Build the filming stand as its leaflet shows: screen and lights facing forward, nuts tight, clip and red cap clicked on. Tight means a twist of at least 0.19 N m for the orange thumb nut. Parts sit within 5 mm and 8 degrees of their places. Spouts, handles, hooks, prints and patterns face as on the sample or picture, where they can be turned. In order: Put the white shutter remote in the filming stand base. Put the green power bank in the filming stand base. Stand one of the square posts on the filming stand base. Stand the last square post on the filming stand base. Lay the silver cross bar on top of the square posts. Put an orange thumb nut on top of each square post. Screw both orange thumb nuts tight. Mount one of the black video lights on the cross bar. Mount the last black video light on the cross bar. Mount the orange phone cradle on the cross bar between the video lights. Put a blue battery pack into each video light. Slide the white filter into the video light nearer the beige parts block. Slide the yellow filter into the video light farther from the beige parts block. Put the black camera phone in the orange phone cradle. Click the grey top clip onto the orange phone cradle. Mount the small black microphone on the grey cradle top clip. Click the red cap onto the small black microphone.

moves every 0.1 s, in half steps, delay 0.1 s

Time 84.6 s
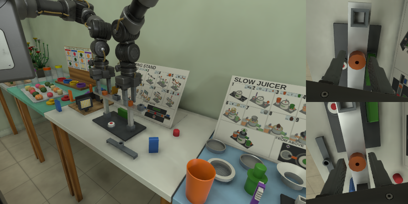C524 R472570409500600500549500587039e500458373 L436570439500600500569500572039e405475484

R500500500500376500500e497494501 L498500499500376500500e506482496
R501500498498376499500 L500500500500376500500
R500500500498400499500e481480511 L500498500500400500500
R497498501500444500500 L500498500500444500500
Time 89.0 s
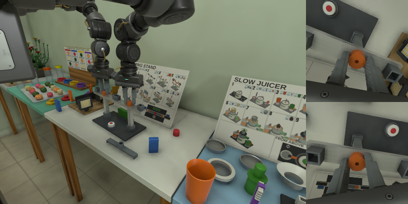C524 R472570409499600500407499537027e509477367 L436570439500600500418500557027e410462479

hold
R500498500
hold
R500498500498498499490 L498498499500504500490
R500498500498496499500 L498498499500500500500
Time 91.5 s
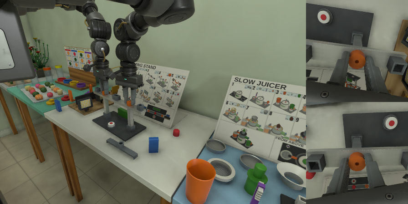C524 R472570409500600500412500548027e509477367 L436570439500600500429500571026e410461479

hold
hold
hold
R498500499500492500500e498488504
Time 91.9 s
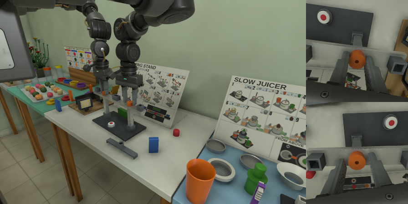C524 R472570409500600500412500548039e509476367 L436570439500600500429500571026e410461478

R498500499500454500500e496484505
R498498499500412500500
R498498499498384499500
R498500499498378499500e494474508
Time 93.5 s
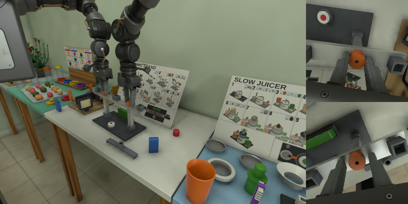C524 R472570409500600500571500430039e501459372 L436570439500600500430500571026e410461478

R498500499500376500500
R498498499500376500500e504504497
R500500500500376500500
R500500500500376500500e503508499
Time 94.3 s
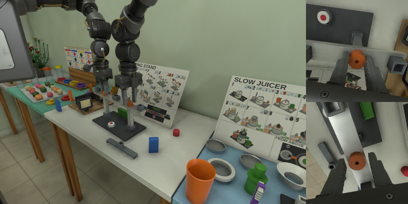C524 R472570409500600500564500577039e500458373 L436570439500600500430500571026e410461478

R500500500500376500500e500500500
R498500499500376500500
R498500499500376500500
R500498500500384500500
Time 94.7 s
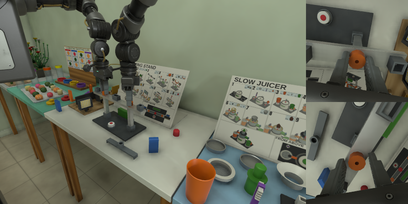C524 R472570409500600500487500599039e500457373 L436570439500600500430500571026e410461478

R498500499498422499500
R498500499498464499500
hold
R500498500500500500492
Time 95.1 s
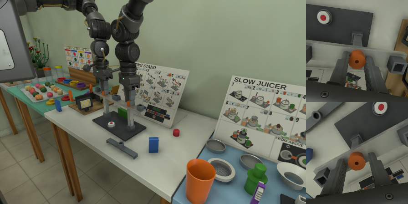C524 R472570409500600500445500583039e498455375 L436570439500600500430500571026e410461478

hold
R500500500500502500492
R498500499500500500492
hold
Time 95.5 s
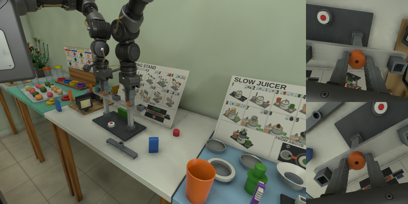C524 R472570409500600500445500584028e498454375 L436570439500600500430500571026e410461478

R497500501500500500492
R497500501500508500500
R497500501502546501500
R497500501502590501500
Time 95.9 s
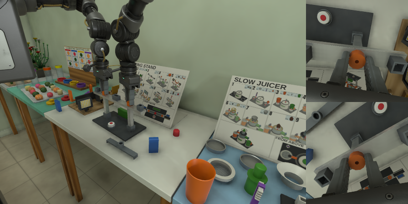C524 R472569409500600500448500586027e498455375 L436570439500600500430500572026e410461478

R497500501500618500500 L497498501499504502500
R497500501500626500500
R498500499502626501500
R498500499502626501500e517522488 L497498501500504500500
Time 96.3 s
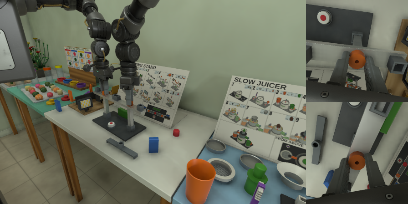C524 R472570409500600499520501598027e501459373 L436570439500600500430500572026e410461478

R498500499500628500500
R500500500500628500500
R500500500500632500500
R501500498500632500500
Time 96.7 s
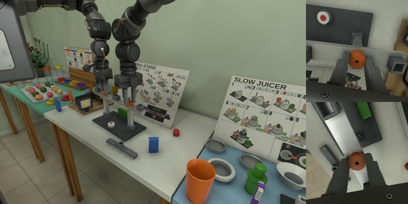C524 R472569409500600500584500554028e504463371 L436570439500600500430500572026e410461478

R500500500498632499500
R500500500498630499500
R499500502500632500500e504524495
R499500502501630498500
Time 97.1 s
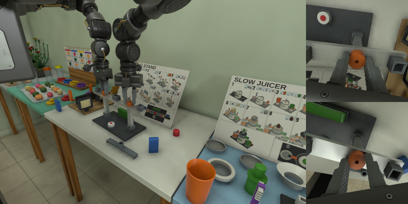C524 R472569409500600500596500473028e507469369 L436570439500600500431500572026e410461478

R500500500501628498500
R500500500500632500500
R500500500500632500500
R500500500500632500500e503504499
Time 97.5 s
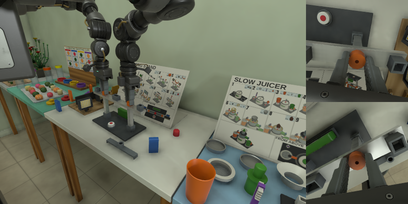C524 R472569409500600500546500411028e508474367 L436570439500600500431500572026e410461478

R500500500500632500500
R500500500498630499500e498498504
R498500499500632500500e499494502
R500500500500630500500
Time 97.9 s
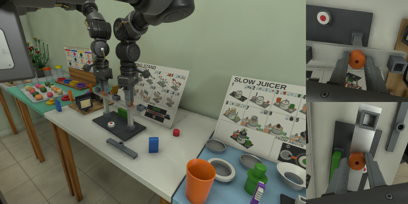C524 R472569409500600500465500406028e508475367 L436570439500600500431500572026e410461478

R497500501500632500500e500500500
R497500501500632500500e499498502
R499500502500630500500
R499500502500632500500e503510499
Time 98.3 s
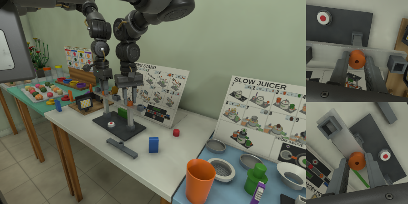C524 R472569409500600500408500462028e508475367 L436570439500600500431500573026e410461478

R499500502500630500500e502502501
R500500500500622500500
R500500500500586500500
R500500500501542498500
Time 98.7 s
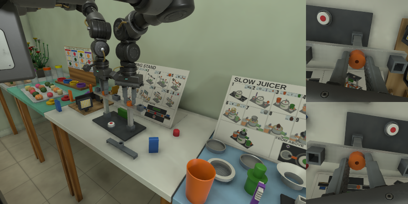C524 R472570409499600500408500539028e508475367 L436570439500600500431500573026e410461478

hold
hold
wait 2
R500500500500502500490
R500500500500498500500
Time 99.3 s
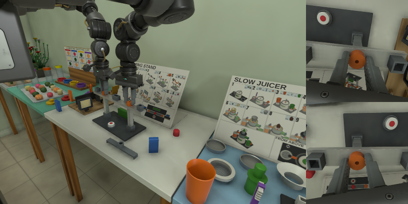C524 R472570409500600500411500546027e509476367 L436570439500600500431500573026e410461478

hold
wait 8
R500502500500508500500
R500502500500514500500e499496502
hold
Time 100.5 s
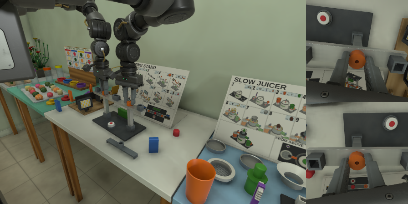C524 R472570409500600500411500546027e509477367 L436570439500600500431500573026e410461478

R500502500500512500500
hold
hold
R500502500498510499515 L497498501500500500515
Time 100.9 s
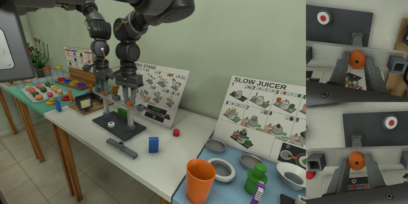C524 R472570409500600500412500548027e509476367 L436570439500600500431500573026e410461478

hold
hold
R500500500500504500500
R500494500 L501496498
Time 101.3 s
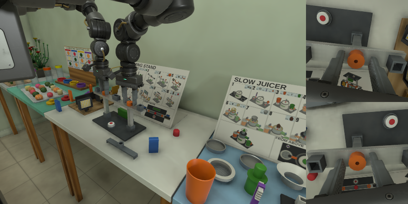C524 R472570409500600500414500551042e508476367 L436570439501600500431500573041e410461479

R500478500 L501478498
R503458495 L498458499500496500500
R519440476e519442474 L484444501500476500500
R537436451500500500504e534424450 L469446500500450500500
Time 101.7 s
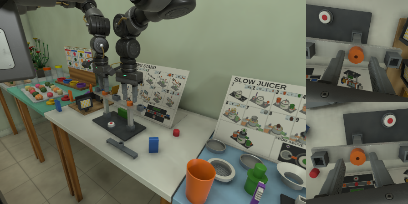C524 R473565408500600500414500552042e509473367 L436565439501600500430500571041e409458479

R555442429e549430424 L461460503500432500500
R565454414500500500511 L457476506499422502503
R572462408 L459488507499418502500
R574470407500500500518 L462496510500416500505
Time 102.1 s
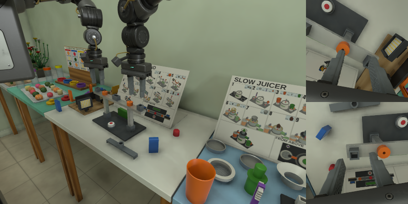C524 R483554394500600500414500552042e517461354 L428558440500600500406500533043e403452481

R574474407 L463502511500418500500
R573478406e537480384 L463506511500418500500e478502514
R573480405 L465508512500418500500
R573482406 L469510514500418500504
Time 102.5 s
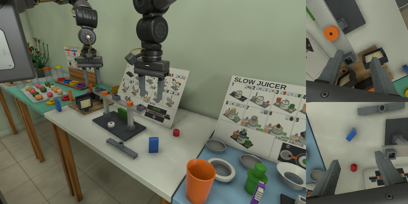C524 R497549376500600501414500551060e526457331 L421558442500600500402500479046e397452485

R573488405 L471512515500418500500e466532524
R574492407e505486385 L473514514500418500500e469534523
R573496406e497482387 L472516515500418500500
R570500412e493490396 L474518516500418500500
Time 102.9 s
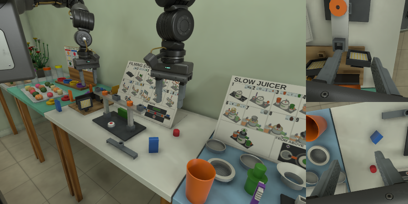C524 R512547358500600501414500551060e529456307 L416560445500600500428500431050e391457489

R562512419 L475520515500418500500
R550520435 L477520515500418500500e470530516
R532526458 L479522516500418500500e464540520
R518526477498500499500 L476524517500418500500
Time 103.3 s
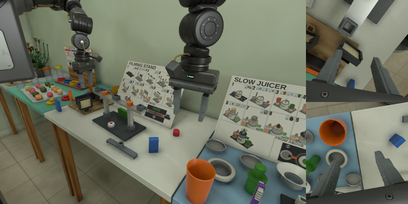C524 R523550343500600501414499551060e528456289 L411564448500600500475500403050e386461492

R507516495 L475528519500418500500
L475530519500418500500
L474532516500418500500e465538512
L474532516500420500500e460546514
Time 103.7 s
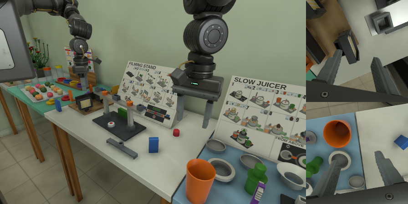C524 R525552342500600500414500551060e528458286 L406570452500600500529500404050e379468495

L475536515500428500500
L478536514500442500500
L482538509500464500500
L491532505500484500500
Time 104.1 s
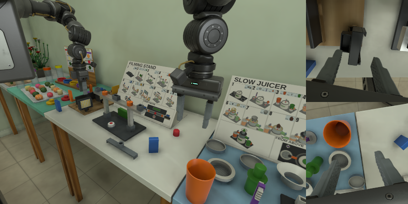C524 R524552342500600500414500551060e528458286 L402577454500600500568500427050e372476497

L497520501
hold
L500500500500500500500
R498500499
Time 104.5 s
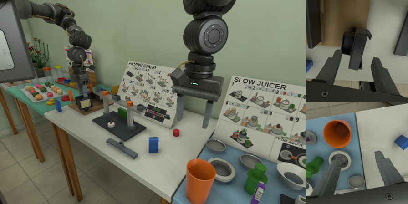C524 R525552342500600500414500551060e528458286 L401580454500600500571500429050e371479497

L500500500
L500508500
L501524498
L501538498500498500500
L500542500
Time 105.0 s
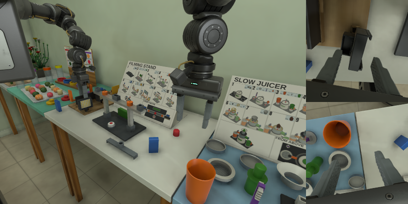C524 R524552342500600500414500551060e528458286 L401582454500600500571500429050e371481497

L500540500
L500532500
L500522500
hold
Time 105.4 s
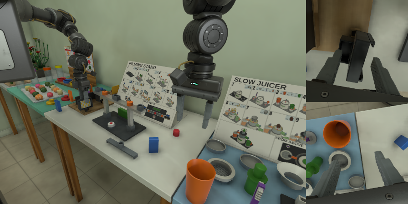C524 R524552342500600500414500551060e528458286 L401590455500600500571500430050e371487497

hold
hold
R500500500 L500500500501500498466
hold
